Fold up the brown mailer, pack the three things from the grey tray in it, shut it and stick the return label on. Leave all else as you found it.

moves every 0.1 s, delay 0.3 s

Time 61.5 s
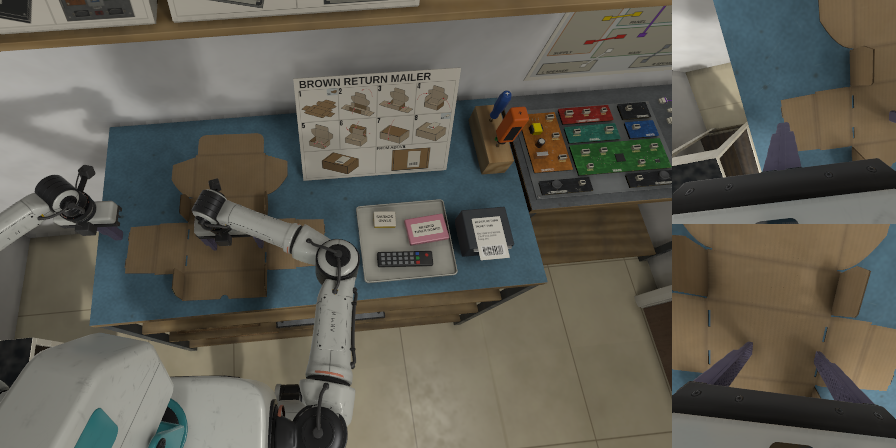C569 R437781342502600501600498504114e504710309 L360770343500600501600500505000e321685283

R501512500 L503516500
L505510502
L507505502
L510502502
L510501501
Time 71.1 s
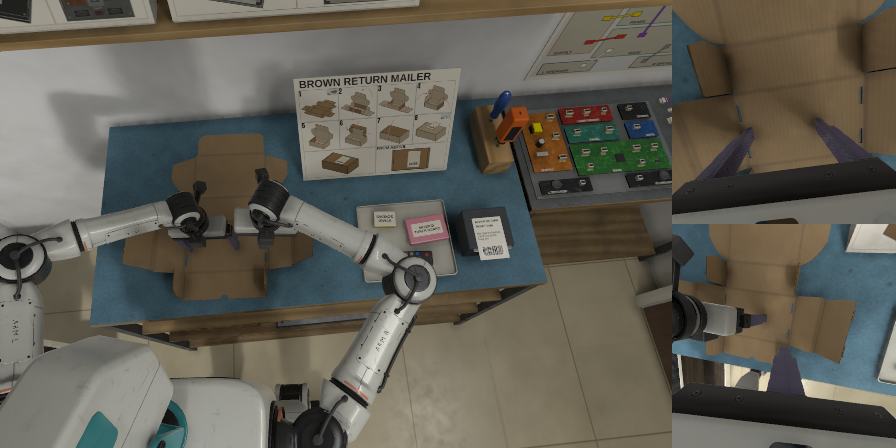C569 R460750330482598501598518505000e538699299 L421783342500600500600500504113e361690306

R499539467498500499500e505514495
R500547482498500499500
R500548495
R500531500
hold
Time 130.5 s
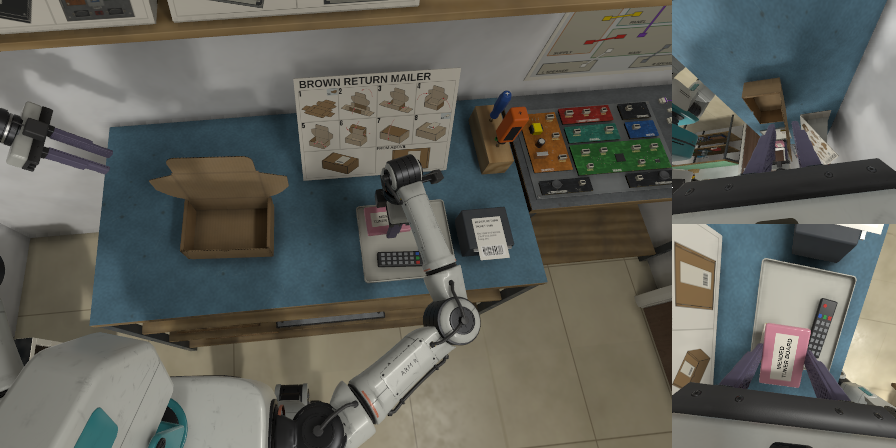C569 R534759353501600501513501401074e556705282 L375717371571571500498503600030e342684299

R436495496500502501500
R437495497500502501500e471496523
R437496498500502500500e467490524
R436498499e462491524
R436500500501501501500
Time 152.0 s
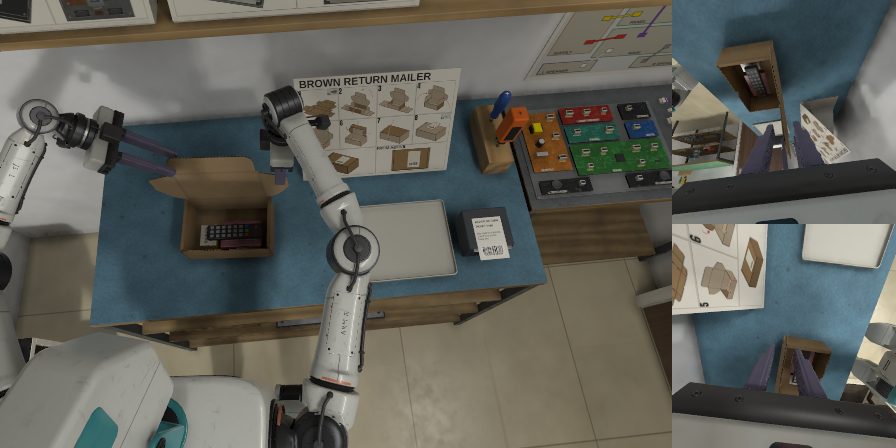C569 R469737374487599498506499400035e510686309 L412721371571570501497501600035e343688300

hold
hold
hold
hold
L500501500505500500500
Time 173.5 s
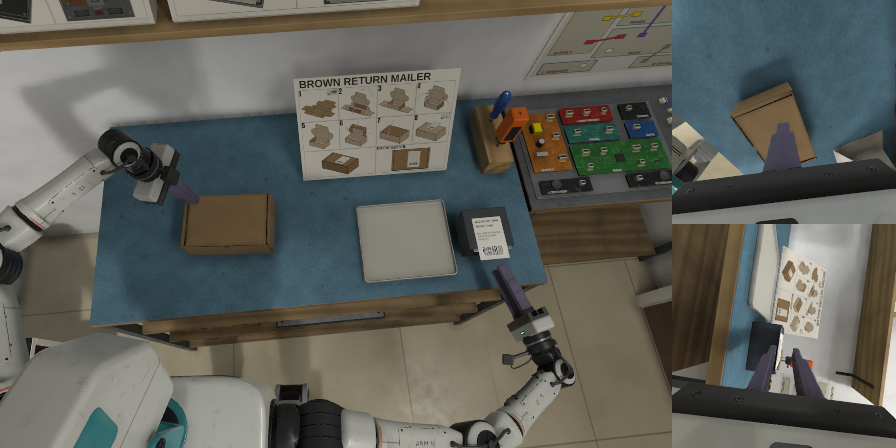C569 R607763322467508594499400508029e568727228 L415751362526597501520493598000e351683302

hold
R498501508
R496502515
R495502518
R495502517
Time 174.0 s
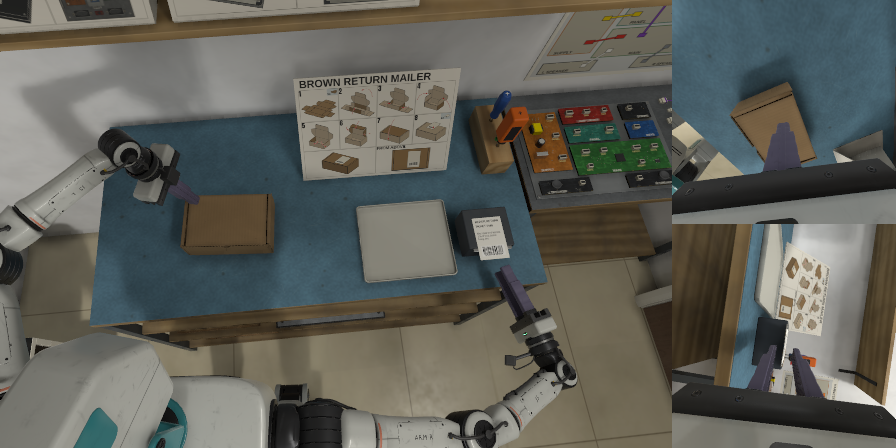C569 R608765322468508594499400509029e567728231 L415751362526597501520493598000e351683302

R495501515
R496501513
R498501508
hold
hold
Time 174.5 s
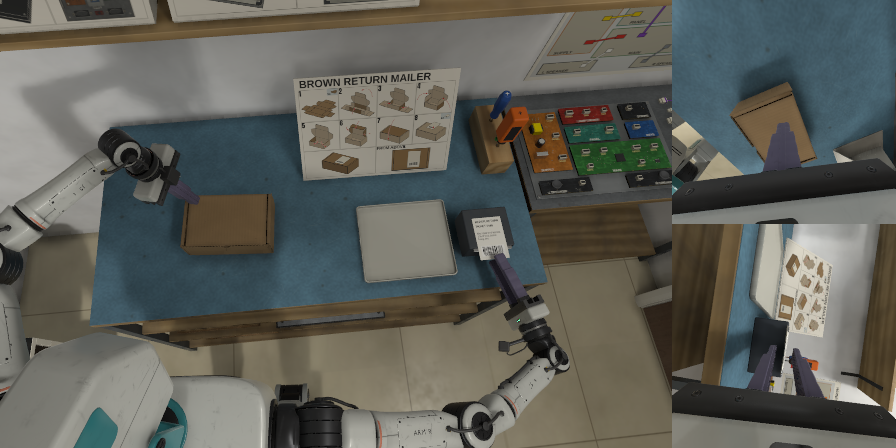C569 R606766331468508594499400509029e567729235 L415751362526597501520494598000e351683302

R500500500500500500470
R500499500
hold
hold
hold
hold
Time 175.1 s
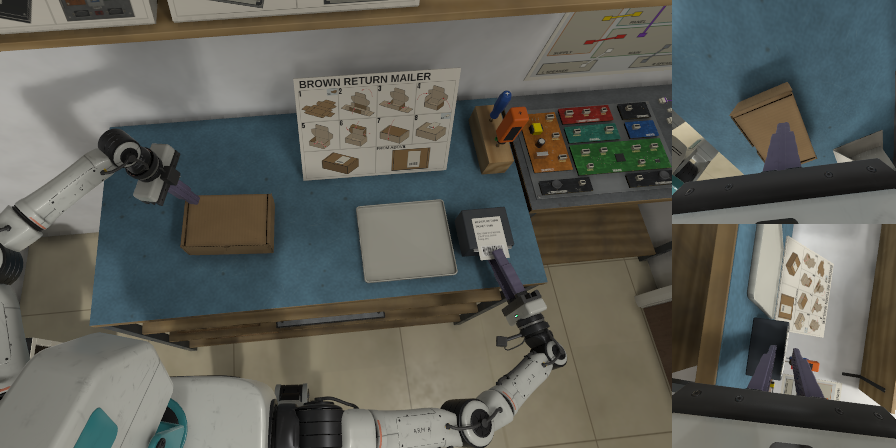C569 R605766333468508594499400509029e566730236 L415751362526597501520494598000e351683302

hold
hold
R500504500
hold
Re497506498
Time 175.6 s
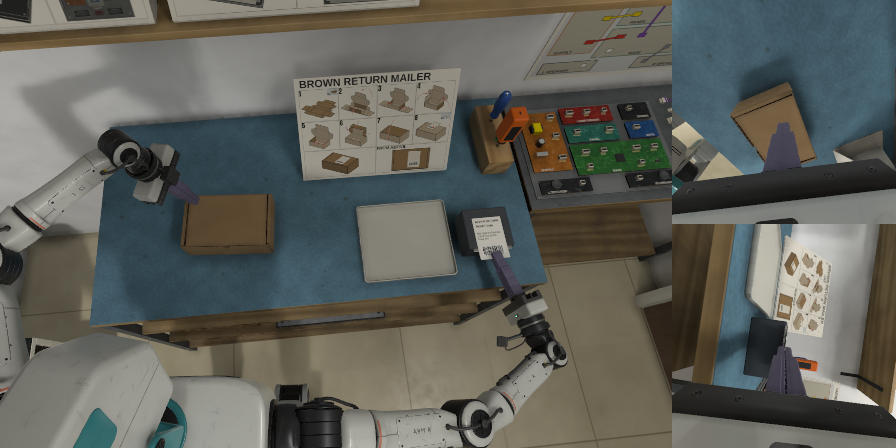C569 R605765333468508594499400508000e566729236 L415751362526597501520493598000e351683302

hold
R500503500e495508499
R500497499
R498489499
R488480500 L500500500
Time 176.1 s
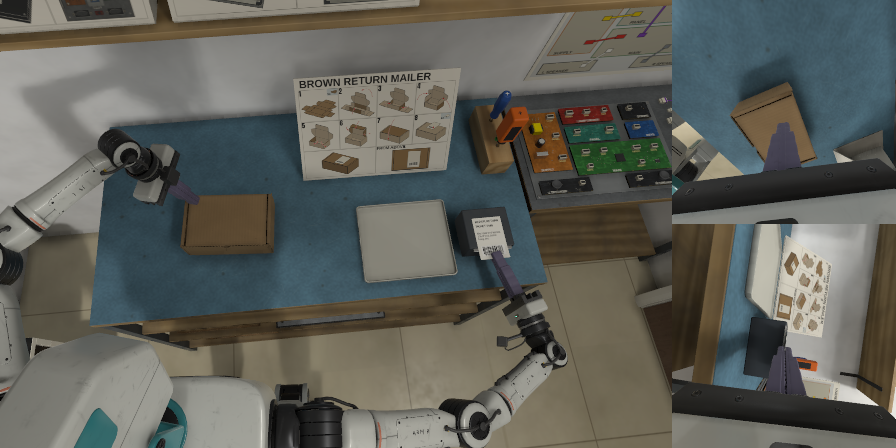C569 R605765333468507595499400508000e566731236 L415751362526597501520493598000e351683302

R476476502500500500500e499495460
R468476504501501500500
R456482508
R445489511
R441493512501500500500
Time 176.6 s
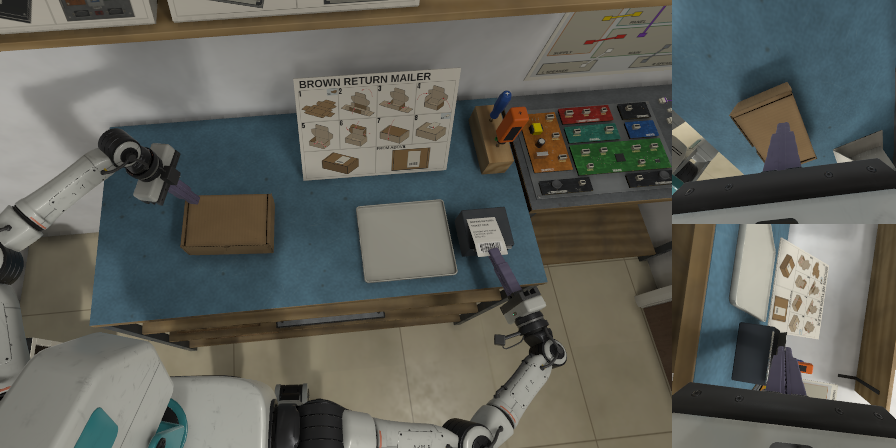C569 R600758333468509594499400509000e565730224 L415751362526597501520494598000e351683302

R440496512
R439499512501500500500
R439500512
R440500513501500501500
R440499513
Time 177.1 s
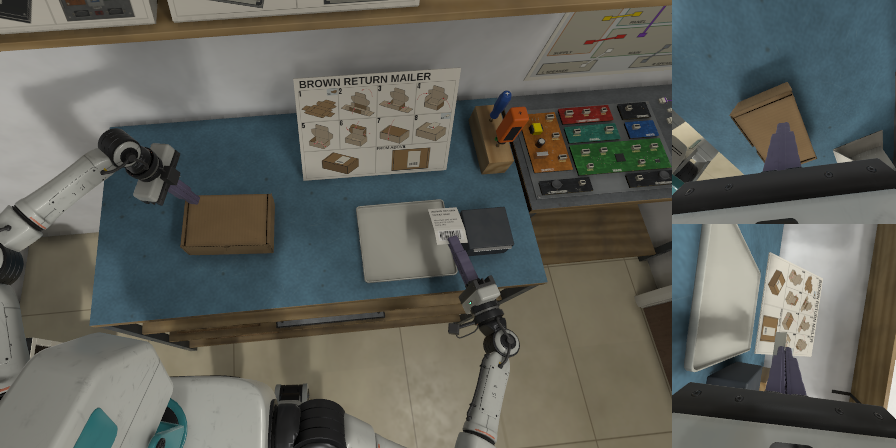C569 R571752339470508595499400508000e560732208 L415751363526597501520494598000e351683302

R440499512501500500500
R441500512
R441500512
R441500511500500500500
R440500509500501500500
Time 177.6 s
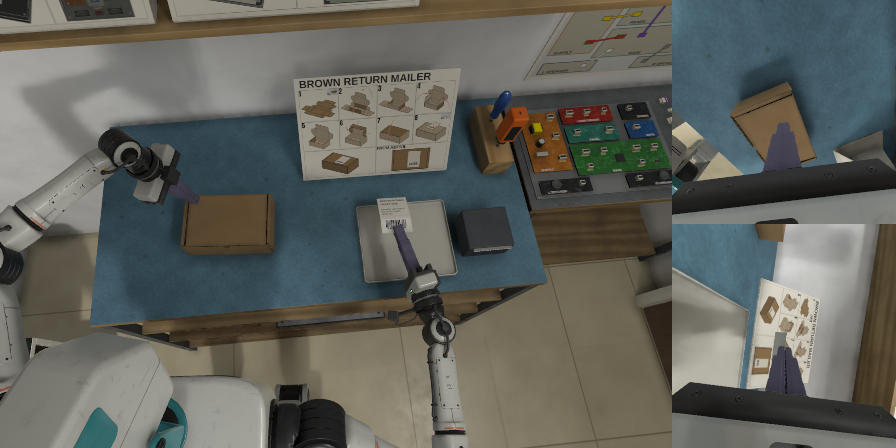C569 R538752346471506596500400507000e557737207 L415751363526597501520494598000e351683302

R440501508e492519526
R440501505e487523527
R439501502500500500500e483525527
R440501500e477527526
R440501498499500500500
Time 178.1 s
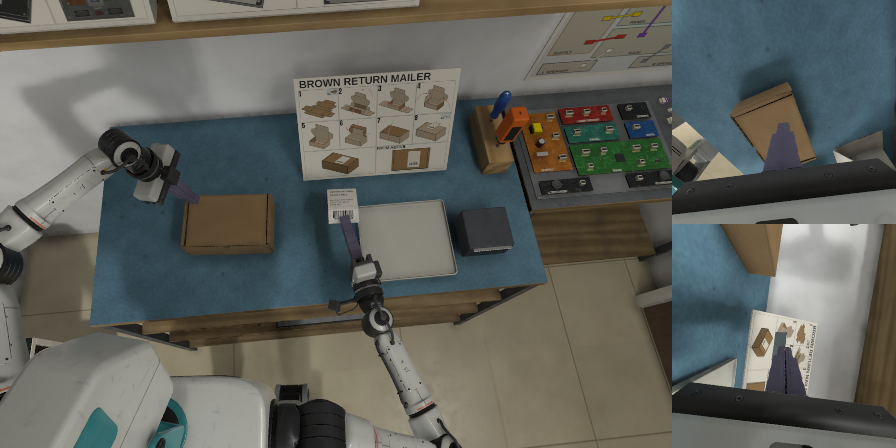C569 R505752352473506596500400506000e555745219 L415751363526597501520493598000e351683302

R439501494499500500500
R439501492499500500500
R440502490499501500500
R441502489
R441501488499500500500
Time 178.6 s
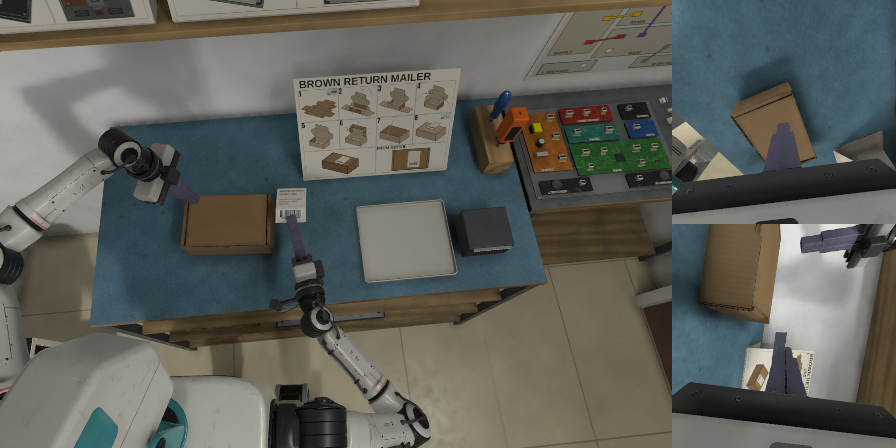C569 R472752352474506596500400506000e539761232 L415751363526597501520494598000e351683302

R446501489498500500500
R468500493
R490500498
R500501500
hold
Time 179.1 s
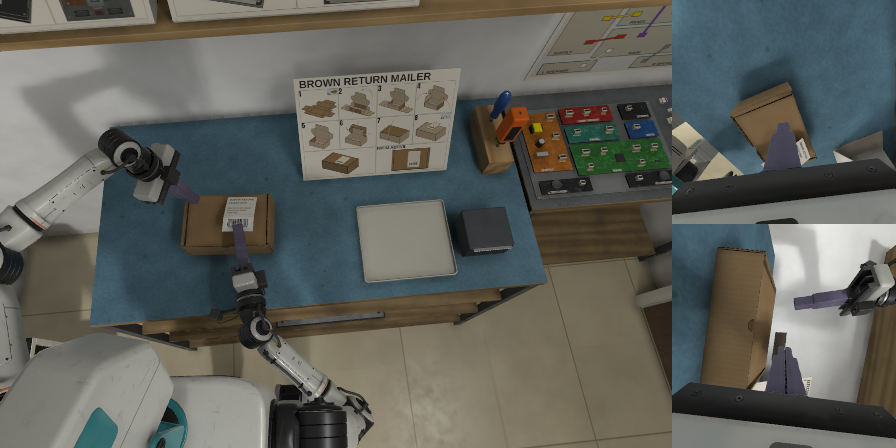C569 R440753346476508597500400508000e510773235 L415751363526597501520494598000e351683302

hold
R500502500 L502501500
R501512500498500500500 L516504502
R501522500496500499500 L530508504e525501507
R501521501497500500500 L536512504
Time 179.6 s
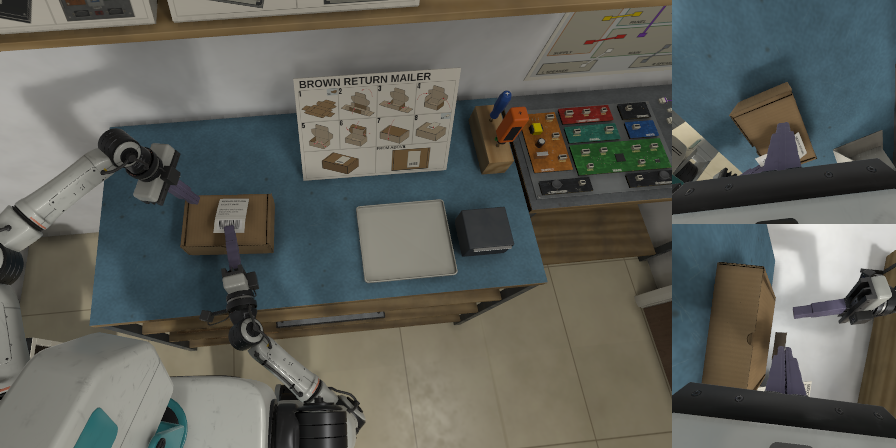C569 R437753345476508597500400509000e508773235 L415751363526597501520494598000e351683302

R500515501498500500500 L535514504
R500508500 L533518503
R500503500499500500500 L529521502
L518519501
R500499500 L506514501
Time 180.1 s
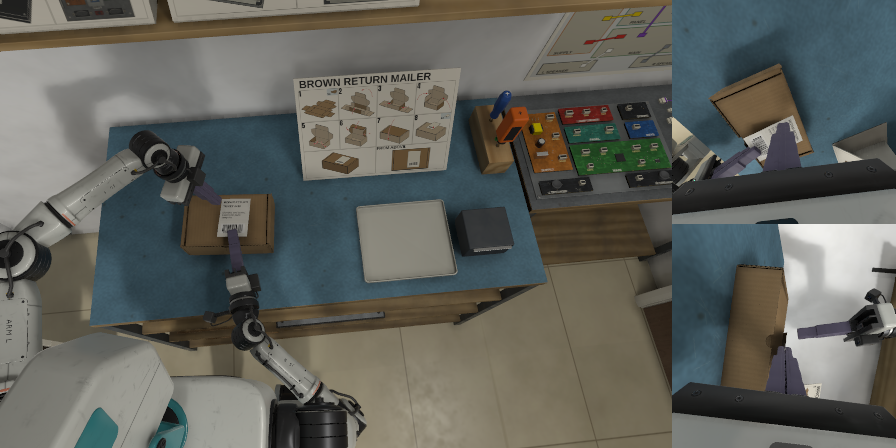C569 R437761345476513596500401513000e508773233 L429756364526597501520494598000e364685306

L500510501
R500500500500500500510 L499508500
R500500500500500500509 L499508500
hold
hold
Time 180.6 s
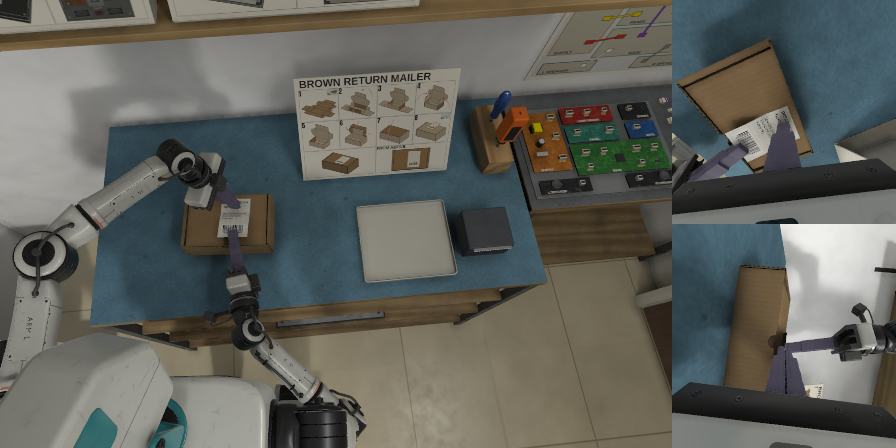C569 R437761345476513596500401514000e508773233 L437764365526596501520493598000e372690307

R500501499
R501500494e506499498
R504499489e512498497
R509498487e515497493
R516497488e518496490 L499506500
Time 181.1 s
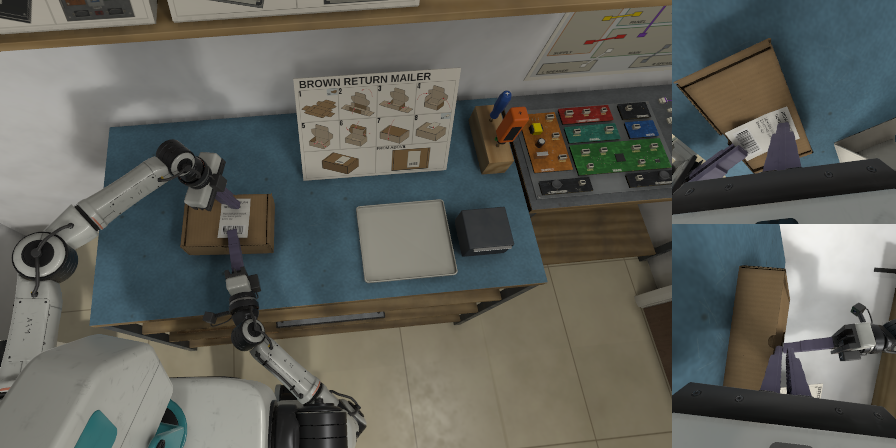C569 R437761345476513596500401514008e508773233 L437764365526596502520493598000e372690307

R532493495499502500500 L499496500
R547490503498504501500 L499487497
R554486508497508501500 L500487483
R555484510496512501500 L501498470
R553483512494515501500 L500511477
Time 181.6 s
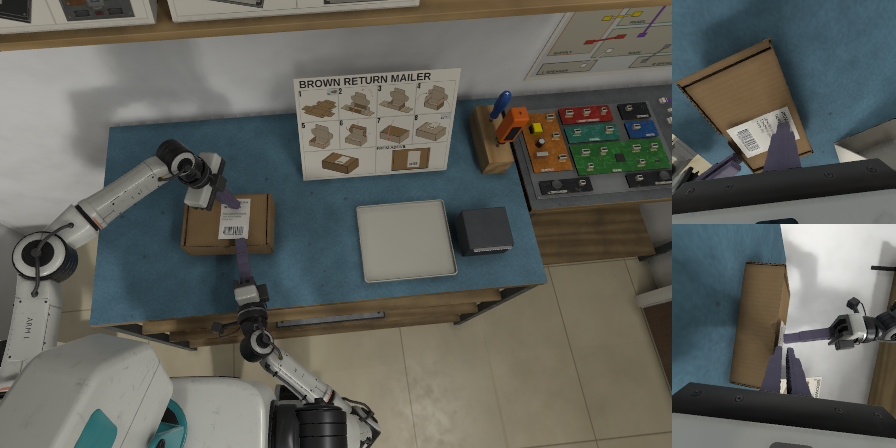C569 R446760339477514596500401514008e518771229 L437764365526597501520494598000e372690307

R553483513493517501531 L500518492
R553483513493518502500 L500514499
R553484512493519502500
R553484513493519501500 L500496500
R549485512493517501500 L500486496499500500500
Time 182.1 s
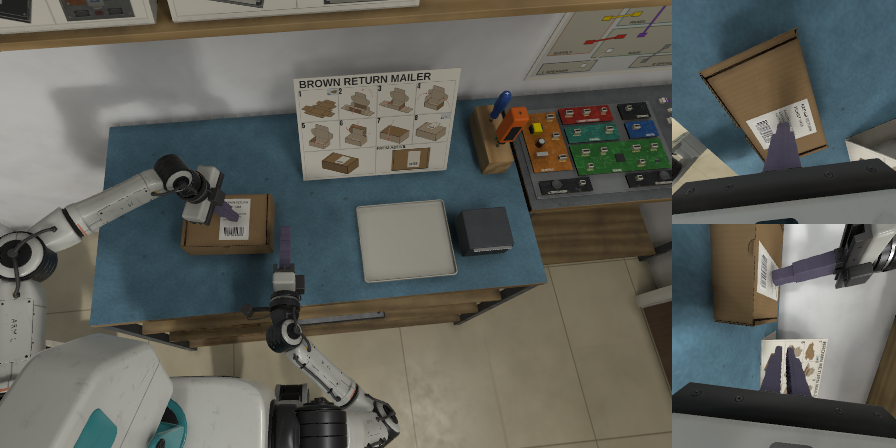C569 R475751345498523597506403523008e526768233 L437764356526597502520493598000e364687306

R530490506496511501500 L501487481
L501498467e482486494
L500511475
L500517492
L501514500
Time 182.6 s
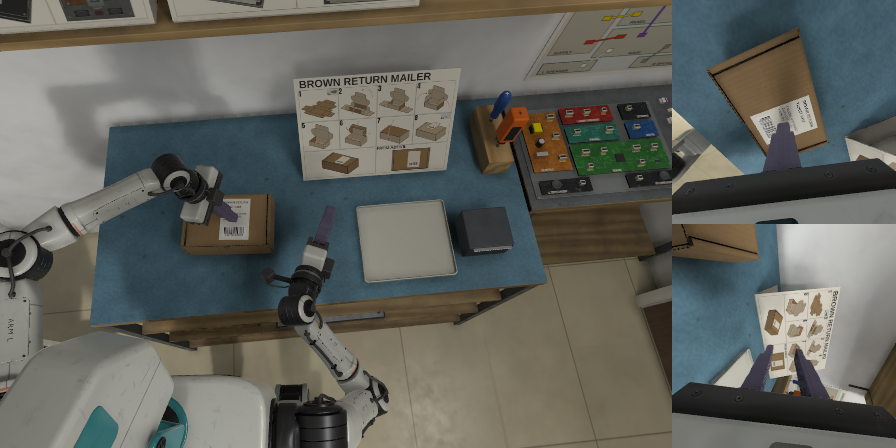C569 R500743350525534591517406530039e521769246 L438761352526596501520493598000e361685305

L501507500
hold
hold
hold
hold
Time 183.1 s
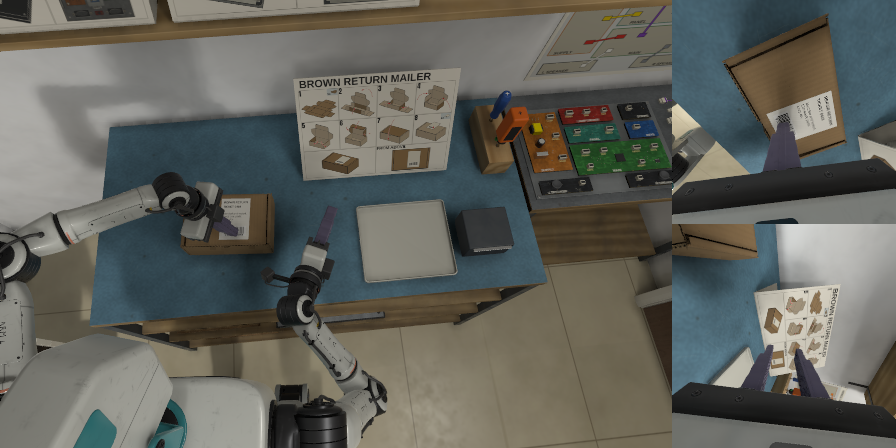C569 R500743350526534591517406530039e521769246 L438765346526596502520493598000e359684304

R501501502
hold
R501500502
hold
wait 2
L493485499499500500540
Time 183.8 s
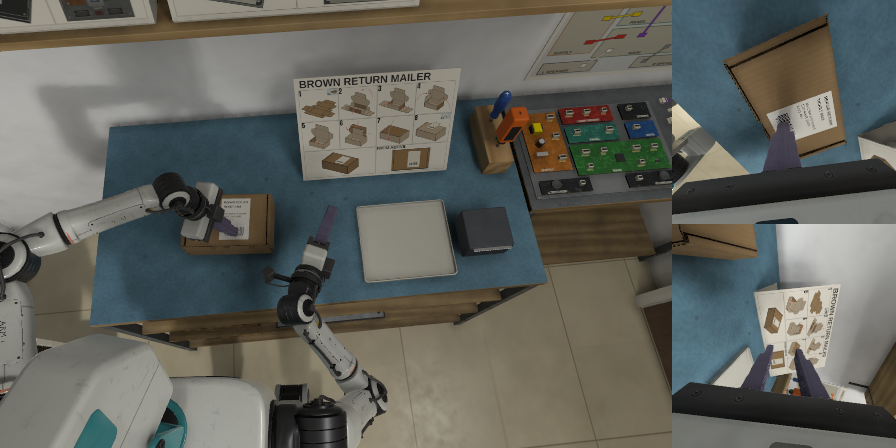C569 R501743350526534591517406530039e521769246 L438765346526596502520493598000e359684304

L483465497499500500540
L470458496501500499540
L458467494500500500540
L450477494499500500527
L448484494
L446487493e462496476
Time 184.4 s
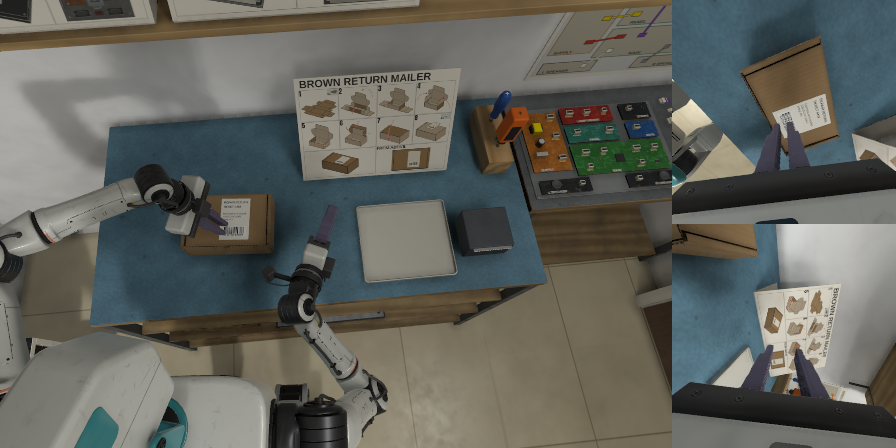C569 R501743350526534591517406530039e521769246 L430753345526596502519493598023e351678301

L446487492e464495473
L446487492
L450488493
L469492496
L490498498
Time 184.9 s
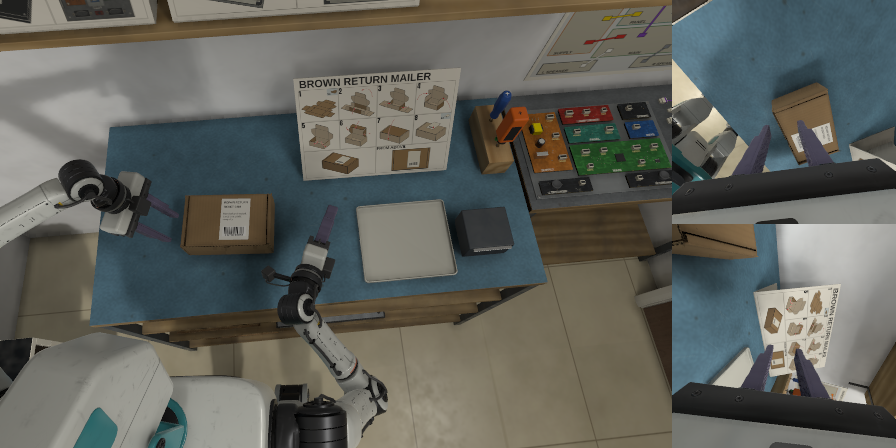C569 R501743350526534591517406530039e521769246 L402743341527596502519493598050e329675288

hold
hold
hold
hold
hold
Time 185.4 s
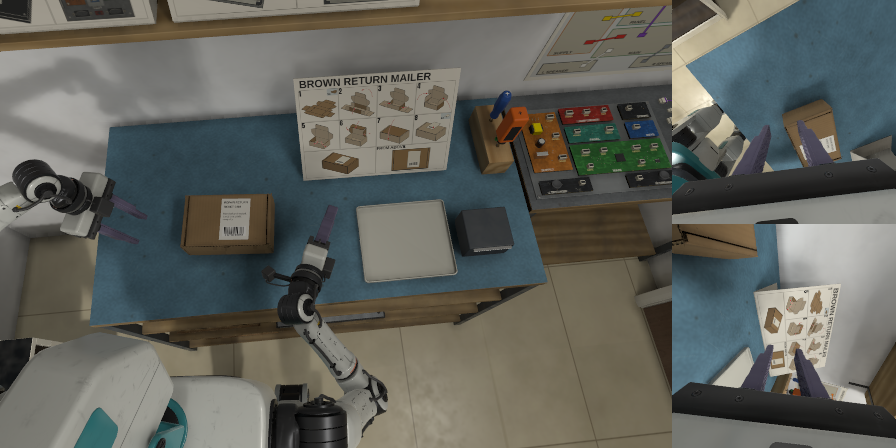C569 R501743350526534591517406530039e521769246 L388740339527596501519494598050e321676281

hold
hold
hold
hold
hold
